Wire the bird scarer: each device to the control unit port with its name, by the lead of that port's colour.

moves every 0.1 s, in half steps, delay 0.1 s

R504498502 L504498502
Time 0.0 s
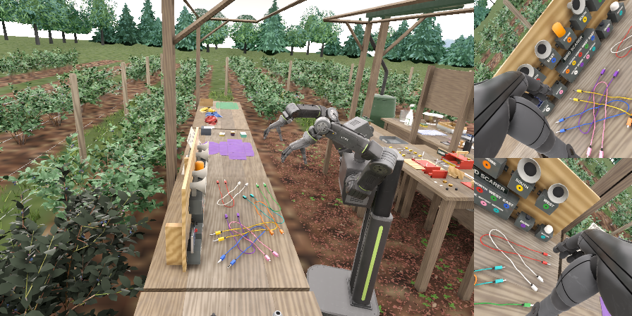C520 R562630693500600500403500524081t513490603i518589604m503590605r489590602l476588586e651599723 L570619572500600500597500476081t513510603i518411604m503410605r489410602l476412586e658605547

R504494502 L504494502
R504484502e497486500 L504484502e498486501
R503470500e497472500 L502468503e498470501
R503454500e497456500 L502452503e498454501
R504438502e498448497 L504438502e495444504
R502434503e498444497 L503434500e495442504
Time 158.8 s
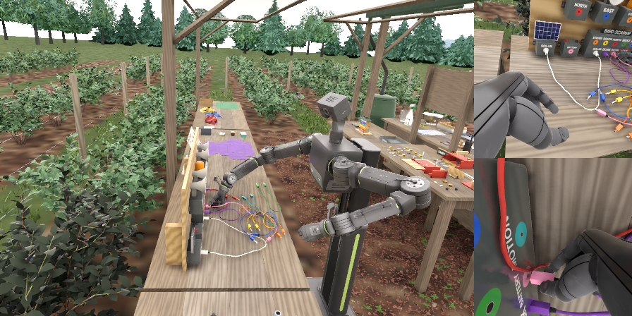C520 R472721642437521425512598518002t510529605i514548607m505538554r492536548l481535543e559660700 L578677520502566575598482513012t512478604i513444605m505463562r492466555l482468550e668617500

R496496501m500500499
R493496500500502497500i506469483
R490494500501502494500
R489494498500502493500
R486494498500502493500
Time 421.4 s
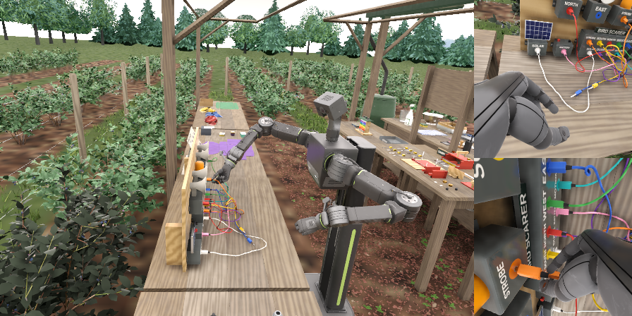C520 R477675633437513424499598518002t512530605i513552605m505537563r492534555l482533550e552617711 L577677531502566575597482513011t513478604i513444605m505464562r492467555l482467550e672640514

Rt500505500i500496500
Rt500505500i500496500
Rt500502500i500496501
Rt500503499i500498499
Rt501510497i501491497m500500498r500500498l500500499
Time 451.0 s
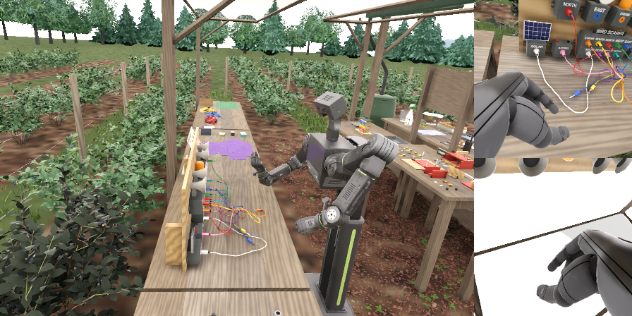C520 R535656695485412545445469423012t512522605i513557606m505537562r492534555l482533550e619687728 L577677532502566575598483513011t513477605i513443606m505463562r491467555l482467550e633582513

R503516528418480501500e541578382
R503520530421480504500e535562386
R503522530420480507500e529550393
R506528531422482509500e526540395
R506532531420482510500e524534399
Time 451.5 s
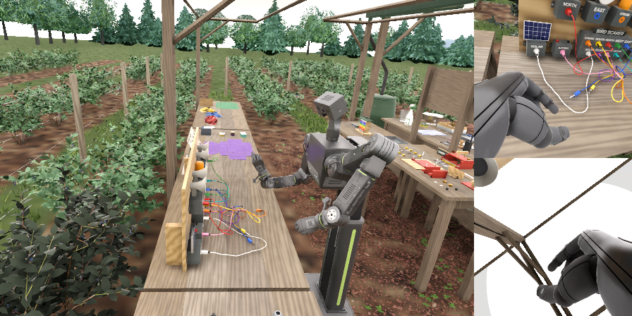C520 R535660702477448582456431443012t512522605i513557606m505537562r492534555l482533550e626699706 L577677532502566575598483513011t513477605i513443606m505463562r491467555l482467550e633582513

R507536532420482513500e519526408
R508540531419484516500
R508542531419484518500
R508546531418486521500
R510550530420488523500
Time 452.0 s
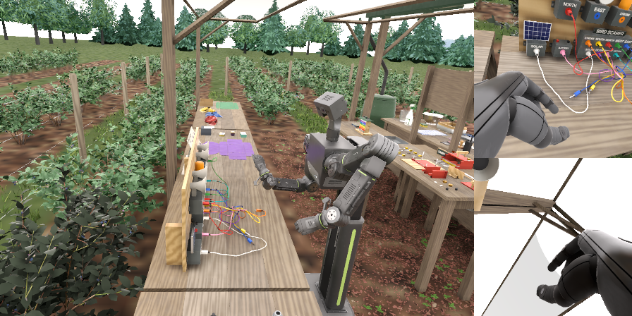C520 R536670709468500595470405490012t512522605i513557606m505537562r492534555l482533550e630703691 L577677532502566575598483513011t513477605i513443606m505463562r491467555l482467550e633582513

R512554529420490523500
R510554527422492523500
R511554524424492525500
R512556523422494526500
R514558519420496527500
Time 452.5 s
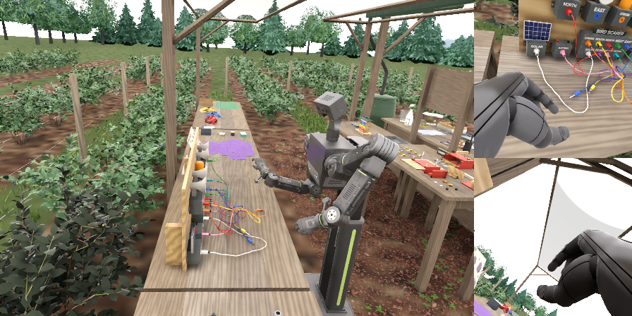C520 R537681713460538583483408534012t512522605i513557606m505537562r492534555l482533550e633704683 L577677532502566575598483513011t513477605i513443606m505463562r491467555l482467550e633582513

R516560518419498528500
R516560515420498527500e518496477
R517558512422500529500e519496496
R519558508423502528500e520496503
R519556506420504527500e522496506
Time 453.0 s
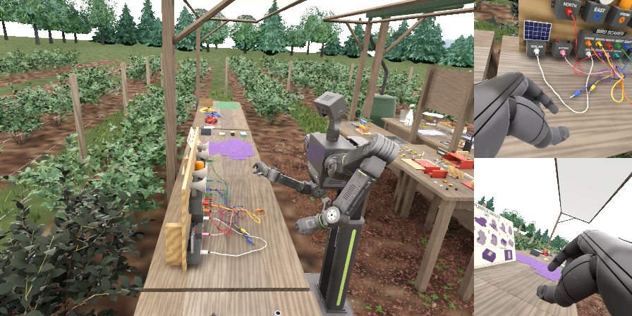C520 R540694715448567553497437577012t512522605i513557606m505537562r492534555l482533550e636703678 L577677532502566575598483513011t513477605i513443606m505463562r491467555l482467550e633582513

R521552502424504525500e523494508
R519546498427504522500e522494506
R518538497436504521500e520494507
R516530495445506516500e519494508
R515524496457504512500e516496505
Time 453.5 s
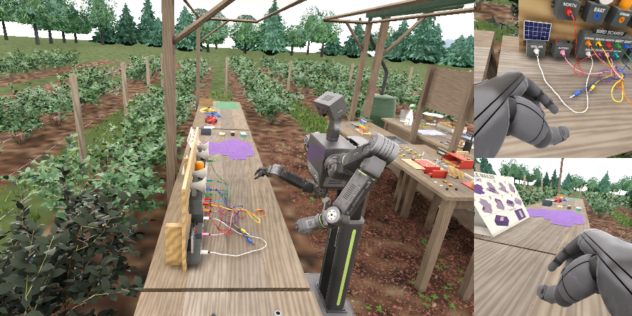C520 R543704714437575518506481598012t512522605i513557606m505537562r492534555l482533550e641702680 L577677532502566575598483513011t513477605i513443606m505463562r491467555l482467550e633582513

R512516499469504508500e511496502
R507512500481502504500
hold
hold
R501500502
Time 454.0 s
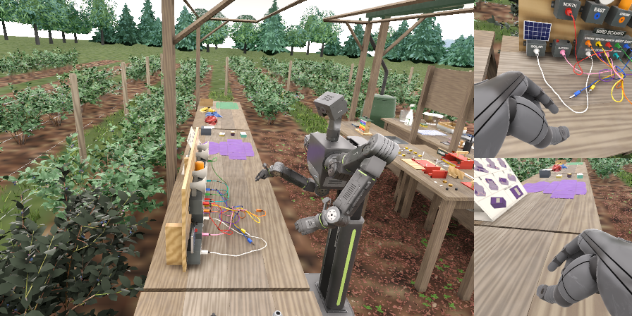C520 R544707713433574507509499600012t512522605i513557606m505537562r492534555l482533550e642701680 L577677532502566575598483513011t513477605i513443606m505463562r491467555l482467550e633582513

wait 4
R499502506 L501498504
hold
hold
L501498504
hold
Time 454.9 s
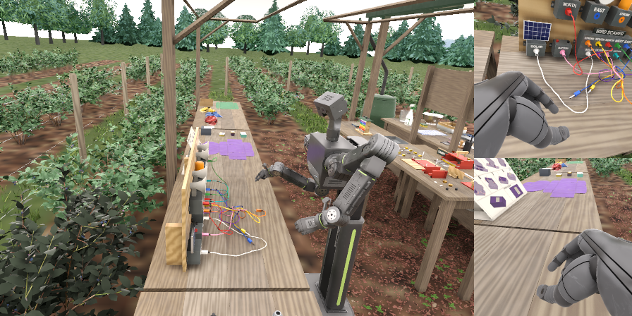C520 R544707713433574506509499600012t512522605i513557606m505537562r492534555l482533550e642701680 L577677532502566575598483513011t513477605i513443606m505463562r491467555l482467550e633582513

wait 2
B500502500
B500508500
B500519500
B500531500
B500541500
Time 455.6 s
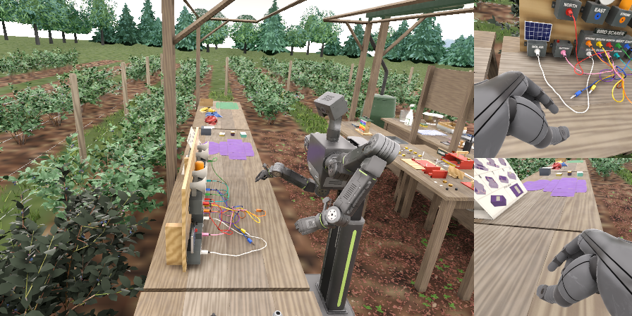C520 R544708709433574506509500600012t512522605i513557606m505537562r492534555l482533550e643701673 L577676528502566575598483513011t513477605i513443606m505463562r491467555l482467550e634582505

B499549500
B499555500
B500558500
B500559500
B500558500
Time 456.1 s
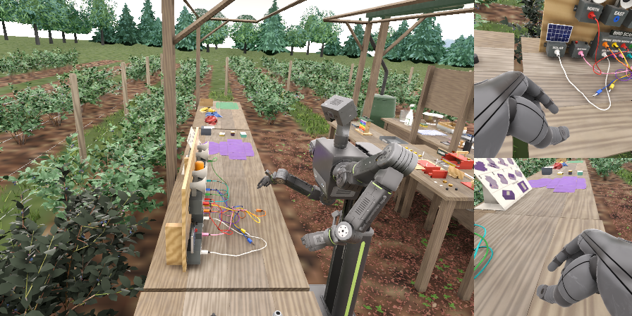C520 R546707680433574506509499600012t512522605i513557606m505537562r492534555l482533550e644701644 L578677499502566575598483513011t513477605i513443606m505463562r491467555l482467550e635582476

B499554499
B499548500
L502498506 B500540500
B500530500
B500519500
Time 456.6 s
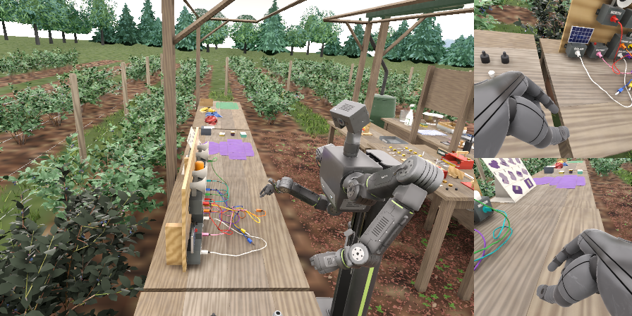C520 R547707654433574507509499600012t512522605i513557606m505537562r492534555l482533550e645701620 L580677473502565576598483513011t513477605i513443606m505463562r491467555l482467550e636581453

B500508500
hold
hold
R517506500 B500500500
R532514493
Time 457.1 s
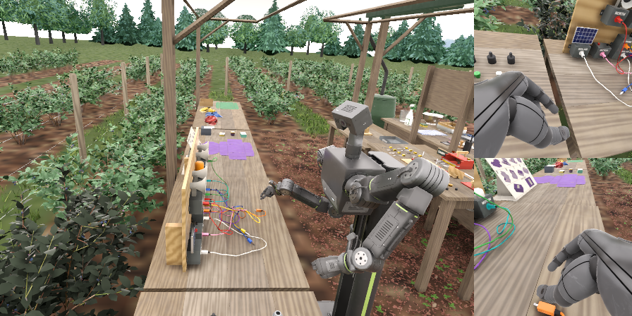C520 R547707652433574506509500600012t512522605i513557606m505537562r492534555l482533550e646701618 L580676471502566575598483513011t513477605i513443606m505463562r491467555l482467550e637582450

R548532491e564476502
R554550495e575470524
R546560501497500500500e565470526
R532560503e547478520
R518550501e528486514
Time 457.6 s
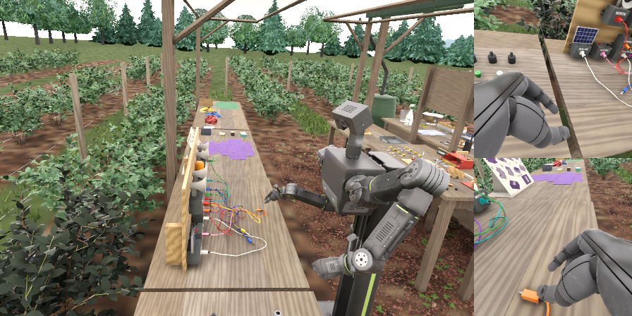C520 R556715650433574506509500600012t512522605i513557606m505537562r492534555l482533550e658696620 L580677470502566575598483513011t513477605i513443606m505463562r491467555l482467550e636582450

R509536498e515492516
R504522499
R501510502
hold
hold
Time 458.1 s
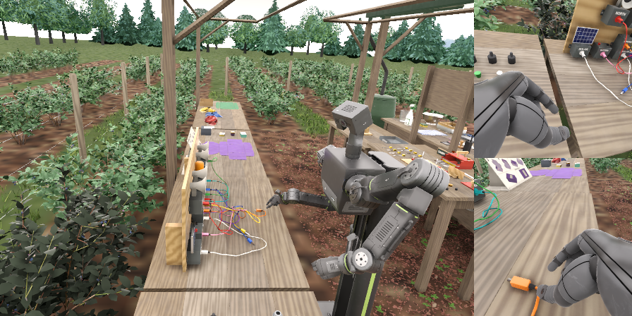C520 R557721650433574506509500600012t512522605i513557606m505537562r492534555l482533550e660695622 L580677470502566575598483513011t513477605i513443606m505463562r491467555l482467550e636582450

hold
R485500504500498500500
R469504506
R452516509500496500500
R444530509500496500500e450520530
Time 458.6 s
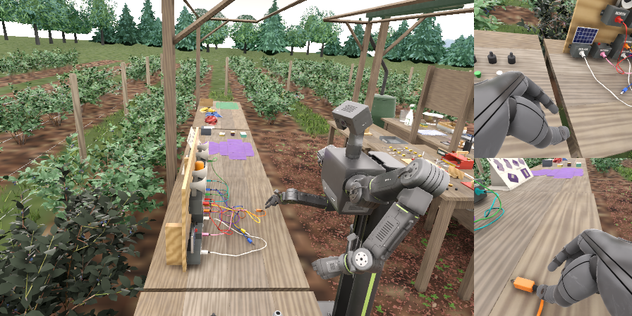C520 R554722651433574505508500600012t512522605i513557606m505537562r492534555l482533550e656697623 L580677470502566575598483513011t513477605i513443606m505463562r491467555l482467550e636582450

R453540508500496500500e460512547
R469540506e474504555
R485534504e486498548
R495524504e493496538
R498516501e497496522
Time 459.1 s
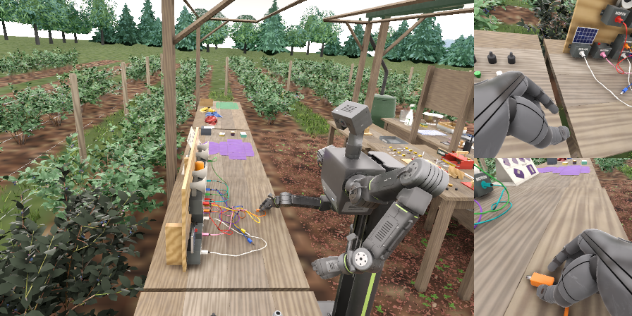C520 R547729651433574504506500600012t512522605i513557606m505537562r492534555l482533550e650698631 L580677470502566575598483513011t513477605i513443606m505463562r491467555l482467550e636582450

hold
hold
Rt500503500i500498500
Rt500505500i500495500
hold
Rt499505500i500494500
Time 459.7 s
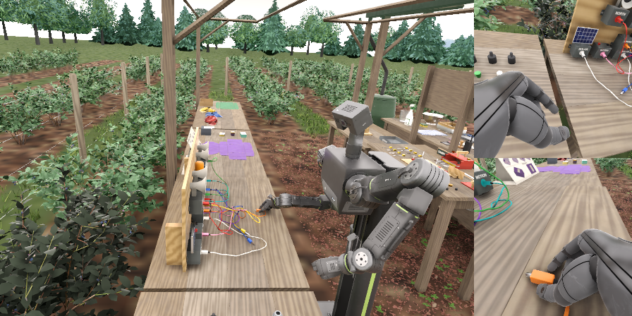C520 R547729651433574504506500600009t513525605i513556606m505537562r492534555l482533550e650698633 L580677470502566575598483513011t513477605i513443606m505463562r491467555l482467550e636582450

Rt499505500i500493500
Ri501492500
Rt500505500i501491499
Rt500505498i501492497
Rt501513495i502485494m500500498r500500498l500500498
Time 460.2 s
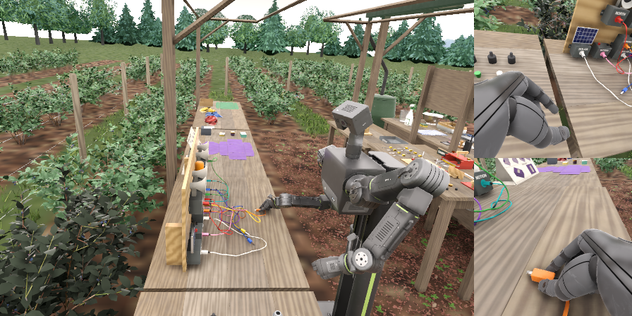C520 R547729651433574504506500600002t513529605i513551607m505537562r492534555l482533550e650698633 L580677470502566575598483513011t513477605i513443606m505463562r491467555l482467550e636582450

Rt502520491i504478490m500500497l501500498
Rt502522490i504478490r500500497
Rt502522491m500500497l501501498
Rr500500498
Rt501520492m500500497r500500498l500500498
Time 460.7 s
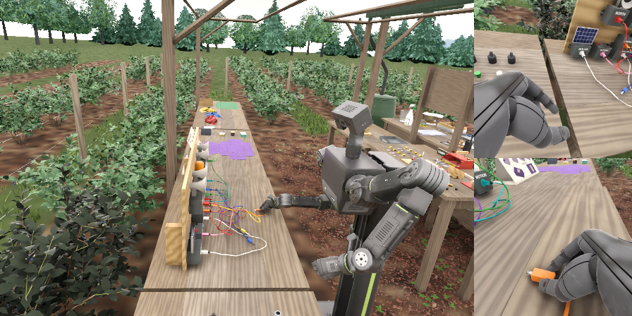C520 R547729651433574504506500600001t514530604i514550606m505537559r492534552l483533547e650698633 L580677470502566575598483513011t513477605i513443606m505463562r491467555l482467550e636582450

hold
Ri503478490m500500498r499500498l500500498
Rm500500498r499500498
R501500502
R501488502498498501500t502520492m500500498r500501498l500501498
R502472503498496504500
